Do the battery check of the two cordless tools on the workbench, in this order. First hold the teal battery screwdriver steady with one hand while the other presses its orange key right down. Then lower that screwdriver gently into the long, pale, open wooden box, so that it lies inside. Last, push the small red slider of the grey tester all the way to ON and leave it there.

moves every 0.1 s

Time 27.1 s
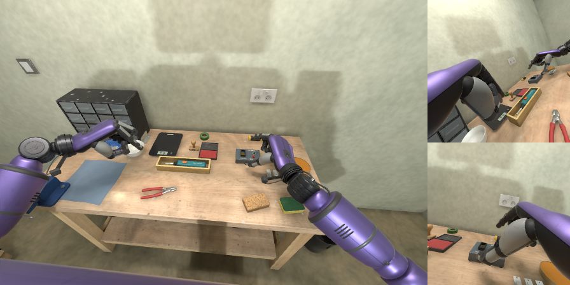C542 R551662415461566564523440576097t544494719i531658724m511577630r482570616l461568604e649656245 L406640397561574527449563442000t536423640i530417718m511424630r482430616l461432605e323646244

Rt474479498i493536492
Rt488493498l501500500
hold
hold
Rt502501500i500502499l501501500
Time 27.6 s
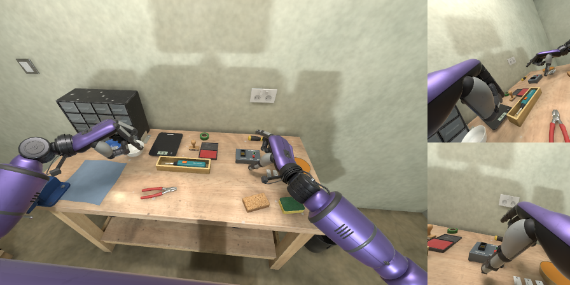C542 R551662415461566564523440576121t527482716i526682717m511577630r482570616l462568604e649656245 L406640397561574527449563442000t536423640i530417718m511424630r482430616l461432605e323646244

Rt538522504i503517494m500500517r500500504
Rt588574490i510541480m497530566r499502536l501499517
Rt601625458i515551468m495613586r493557588l491522560
Rt554652425i516545466m497671540r487649573l475588574
Rt487628425i510525478m500657479r488677512l465633534
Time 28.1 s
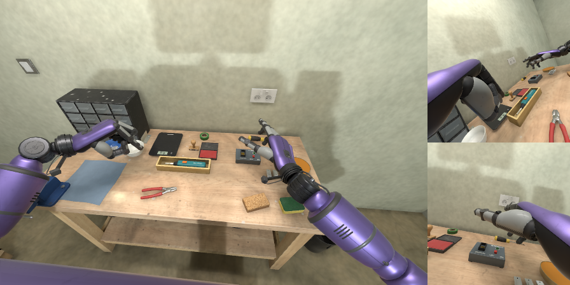C542 R551662415461566564523439576073t639630661i543740682m506717714r472671713l445620682e649656245 L406640397561574527449563442000t536423640i530417718m511424630r482430616l461432605e323646244

Rl471614489
Rt474527484i501505494m501517486r501528483l489552476
Rt491499503i493479519m500475519r501494504l501515488
Rt492473517i484426545m499398537r503439531l505486510
Rt478449522i484368546m501336489r508363507l516419522
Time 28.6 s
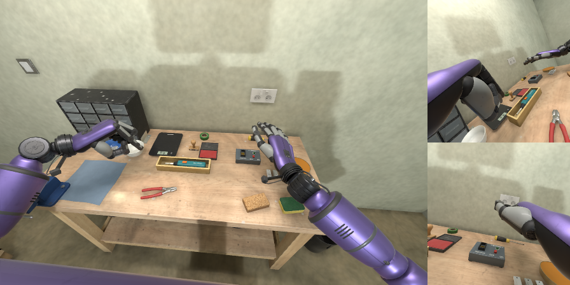C542 R551662415461567564523440577009t597661647i533699711m506694718r472707702l431696666e649656245 L406640397561574527449563442000t536423640i530417718m511424630r482430616l461432605e323646244

Rt459429510i494365520m504351428r511344449l528369481
Rt447428494i500414499m505420420r509395407l526390439
Ri502465493m503482457l524450432
R499500499501500500500t479476492i499497499m501496488l507493462
Rt489495491i501495498m500499496r500500494l501499486
